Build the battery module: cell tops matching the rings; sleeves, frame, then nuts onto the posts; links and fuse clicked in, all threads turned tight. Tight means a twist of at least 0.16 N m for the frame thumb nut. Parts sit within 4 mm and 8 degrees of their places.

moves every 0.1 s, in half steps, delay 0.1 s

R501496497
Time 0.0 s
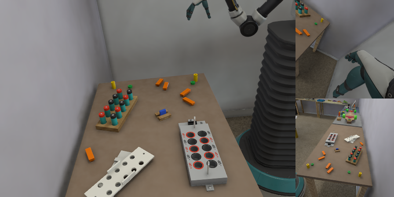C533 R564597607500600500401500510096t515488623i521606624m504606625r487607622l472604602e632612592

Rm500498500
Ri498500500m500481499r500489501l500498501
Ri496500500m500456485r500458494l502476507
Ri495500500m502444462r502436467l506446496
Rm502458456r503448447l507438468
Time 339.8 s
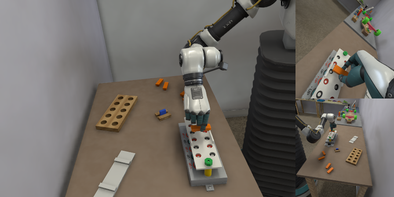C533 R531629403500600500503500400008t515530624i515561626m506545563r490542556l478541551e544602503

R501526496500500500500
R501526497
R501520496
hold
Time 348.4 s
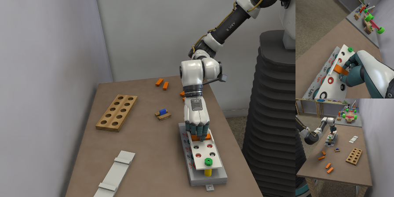C533 R531640403500600500503500400006t515532624i515563626m507544569r490540561l479540555e550608503

Rm500500497l500500498
Rm500500497r500501497l500500498
R503494501
R503492501m500500497l500501498
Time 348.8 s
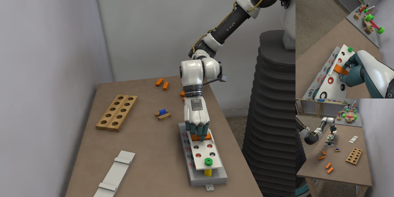C533 R531640403500600500503500400006t515532624i515563626m507544565r491541558l479540553e550608503

Rm500501498r499501498
hold
hold
R502494499t501509498i502490497
R502496499t500499500i500499500m500499500r501500501
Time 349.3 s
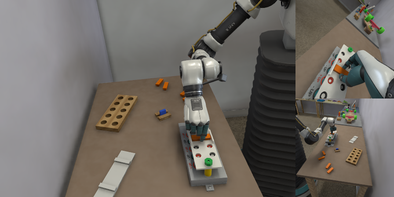C533 R531640403500600500503500400007t515532624i515563626m507545563r490542556l479541551e550608503

Rt500498500i500502500
R503494501t500496500i500504500
R503486501t500494499i500507499m500500502r500499502l500499502
R502478499t500499500i500501500m500498503r499500503l500499503
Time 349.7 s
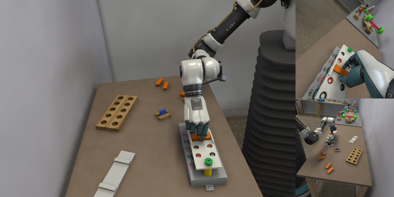C533 R531639403500600500503500400011t515529624i515566626m507544563r491542557l479541551e550608502

R492468494500496500500t500489500i500510499m499500506r499500504
R482462491500492500500t500478501i500520500m499500506r500499503l500499505
R477468488500492500500t500476500i500523499m500500506r500500502
R482480489500492500500i500516500m500500505r500500502
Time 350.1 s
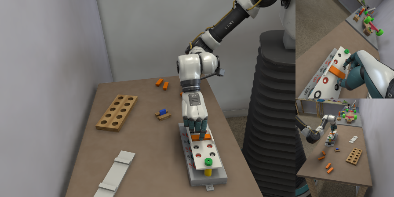C533 R528633402500600500507500400035t515513625i515582626m506543570r490541561l478539556e546605502

R491490492r500500502l501500502
R497494499r500500502l501500502
Rm500500501r500500502
Rr500500502
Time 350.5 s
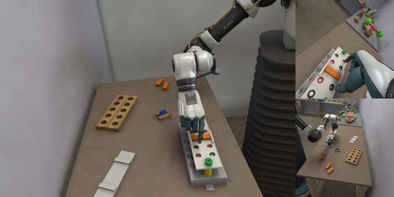C533 R526632401500600500509500400052t515501624i515593626m506543574r490541564l479539559e544603499

hold
B500500497
B499501490
Rr500500501 B499501479
B498502468
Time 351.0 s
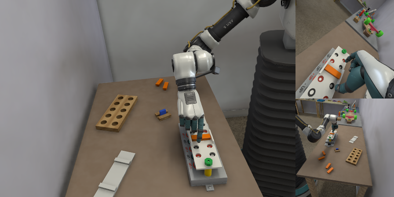C533 R525632403500600500508500400052t515501624i515593626m506543574r490541565l479539559e544603501

B497503458
B496504449
B496504440
B496504432
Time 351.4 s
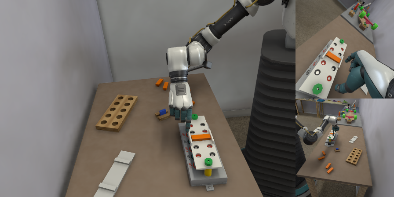C533 R519632418500600500496500400052t515501624i515593626m506543574r490541566l479539559e549603513

B496504427
B495505423
B495506420
R504496499 B495506417
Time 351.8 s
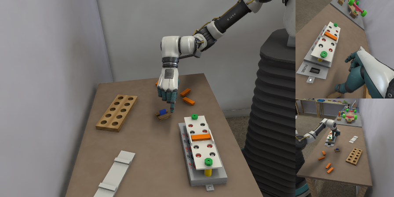C533 R510632448500600500476500403052t515501624i515593626m506543574r490541566l479539559e560603535

B495505417
B495505420
B495505422
B495505426
